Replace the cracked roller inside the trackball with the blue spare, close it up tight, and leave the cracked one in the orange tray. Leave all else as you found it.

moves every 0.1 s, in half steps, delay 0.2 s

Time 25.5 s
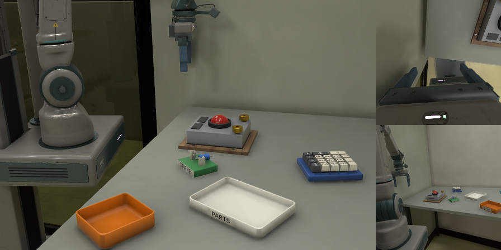C519 R498563556499600500491500400110e421471532

hold
R502498496500508500500
R503494488500520500500
R509488476500540500500
R516482461500562500500
R522480449500582500500
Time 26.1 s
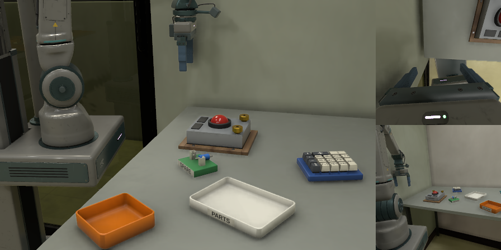C519 R499563555499600500484500401110e421471532

R525478441500594500500
R525480439500598500500
R527482439500598498500
R525482437500600500500
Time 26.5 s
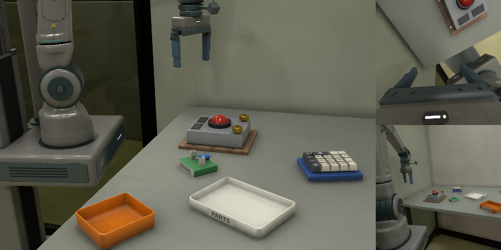C519 R504558543499600500426499433110e421471531

R525484437500600500500
R527486437500600500500
R525486437500600500500
R527486435500600498500
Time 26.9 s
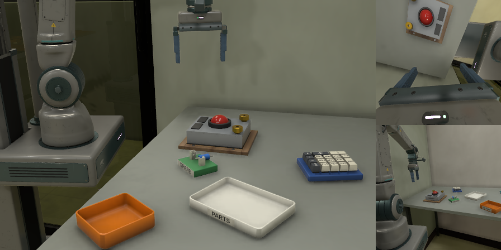C519 R509554530499600500400499502110e424471530

R527486437500598498500
R527488437500598500500
R527492437500600500500
R527492435500600500500
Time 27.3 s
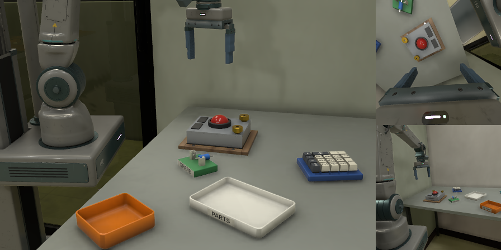C519 R514551517500600500422500563110e429472529

R525492435500600500500
R521496447500580500500
R512498467500550500500
R507498482498532500500
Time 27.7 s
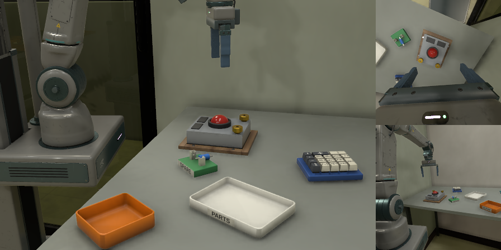C519 R520550503500600500487500599110e437473527

R507500484498526500500
R507502484500526500500e517504511
R507502484502526500500e526508531
R507500486500526500500e532512544
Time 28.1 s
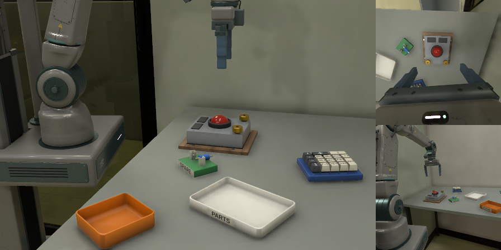C519 R522549497500600500521500598110e441474526

R509502482500530500500e543518556
R511506473500538500500e559528567
R511506471500540500500e567538569
R509504480498528500500e548530548
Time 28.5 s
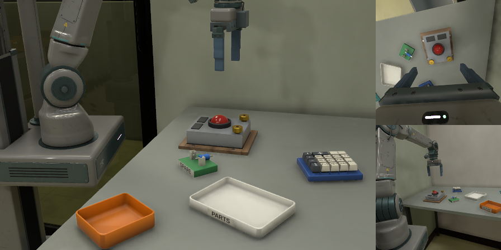C519 R524550493500600501542500591110e448477535

R503504488498514498500e523516523
hold
R498502498500502500500
hold
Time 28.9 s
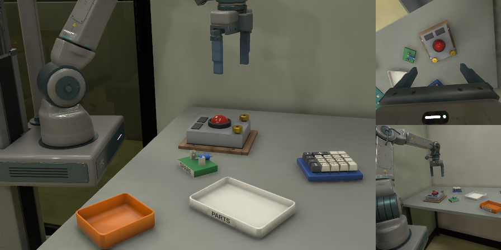C519 R526551489501600500558500582110e458483546

hold
hold
R500512500e510508509
R498528498e523516521
R498554498e534526530
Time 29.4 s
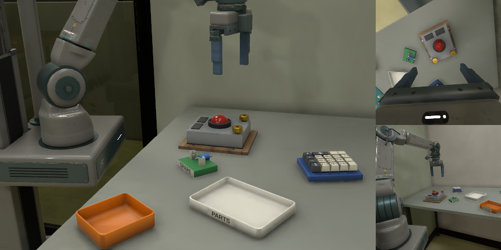C519 R526551489500600500558500581110e458483546

R496570494e535528526
R496572494
R496562494
R498542496
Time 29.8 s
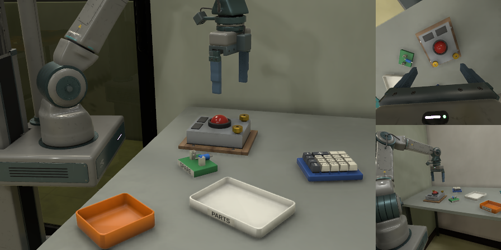C519 R525564488500600500558500581110e464488551

R500522498
R498508500
hold
hold
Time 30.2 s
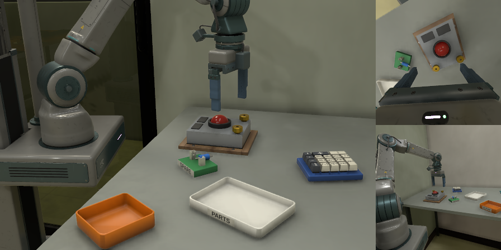C519 R524572488500600500558500581110e467490552

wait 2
R504504496500500500460
R508510490500500500460
R513518483500500500460
R515524477500500500465
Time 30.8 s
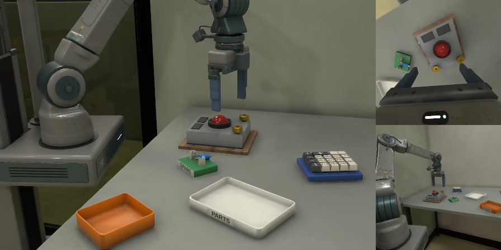C519 R524572488500600500558500581107e468490552

R515532477
R513534481
R509530488
R504528494
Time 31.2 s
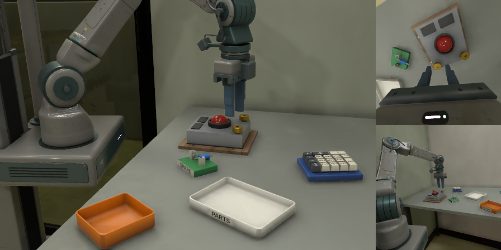C519 R527576484500600500558500581035e473494549

R500526498
R500522502
R500516502
R500508500
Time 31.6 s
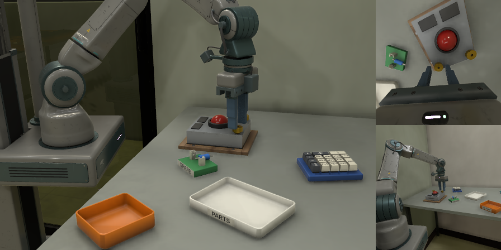C519 R528584481500600500558500581035e477497547

R500504498
hold
hold
hold
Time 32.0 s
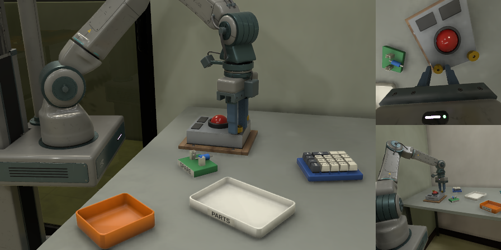C519 R528586481500600500558500581035e478497547

hold
R500500500500500500465
hold
hold
hold
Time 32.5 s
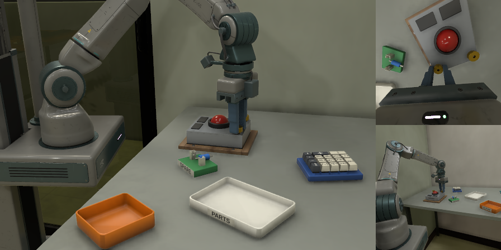C519 R528586481500600500558500581023e478497547

R500500500500486500500
R500500500500460500500
R500500500500432500500
R500498500500412500500
R500498500498400500500
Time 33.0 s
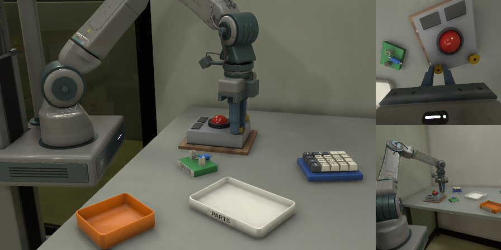C519 R528586481500600500547500588023e477496546

R500498498498396500500
R500498498498394500500
R500498498498394500500
R500498498498394498500
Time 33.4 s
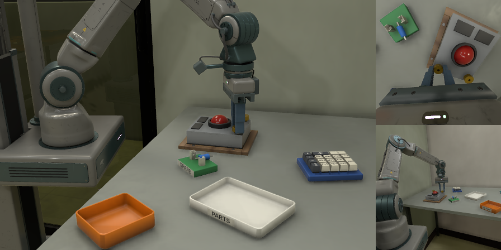C519 R528586482500600500486500599023e472491539

R500498498498396498500
R500498498498396498500
R502498498498394498500
R502498498498394498500
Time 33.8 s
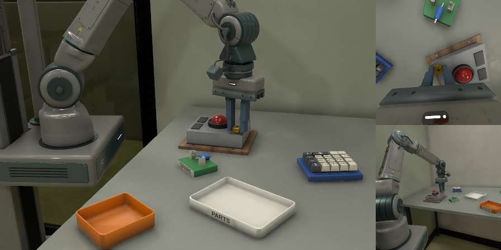C519 R528586482499600501414499551023e468488532

R502498498498396498500
R500498498498396498500
R500498498500394498500e487492483
R500498498500394498500
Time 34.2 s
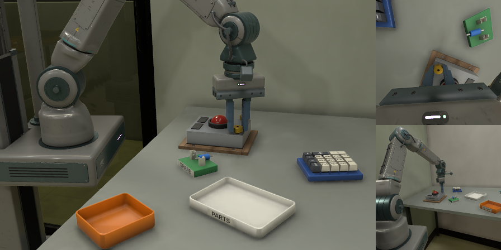C519 R528586482499600500403499474023e465486527

R502498498500396498500
R502498498500396498500
R502498498500394498500
R500498498500394498500
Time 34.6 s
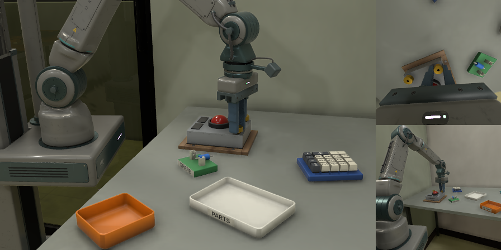C519 R528586482499600500443499418023e463484522

R500498498500394498500
R500498498500396498500
R500498498500396498500
R500498498500394500500
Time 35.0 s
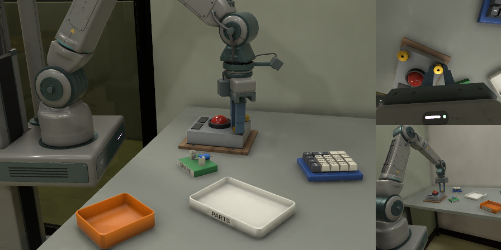C519 R528586481499600500529500404023e461484517

R500498498500394500500
R500498498500394500500
R500498498500396500500
R500498498498396500500
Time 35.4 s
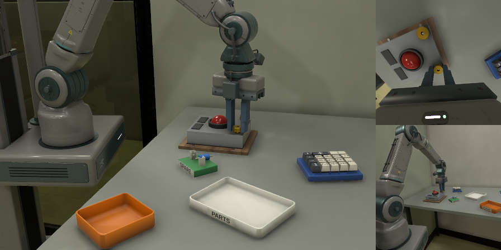C519 R528586481500600500589500454023e459483513

R500498498498394500500
R498498498498394500500
R498498498498394500500
R498498498498404500500
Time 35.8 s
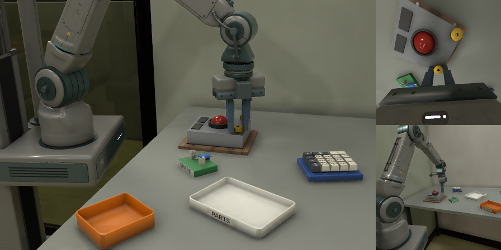C519 R529586481500600500595500531023e457483508

R498498498498422500500
R498498498498448500500
hold
R498498496498496500500
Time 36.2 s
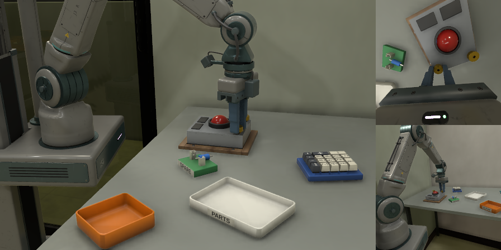C519 R529586482500600500557500582023e455484504

hold
hold
R498498496498500500512
hold
R498498500
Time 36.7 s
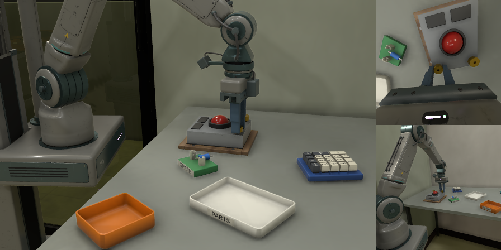C519 R529586482500600500543500590023e455484503

R500500504500502500500e502498510
R500500502500516500500
R500500500500540500500
R500500500500566500500
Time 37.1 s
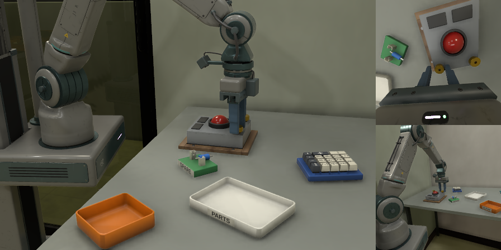C519 R528586481500600500543500590035e455483504

R500500500500588500500
R500500500502600500500
R500500500502604500500
R500500500500606500500
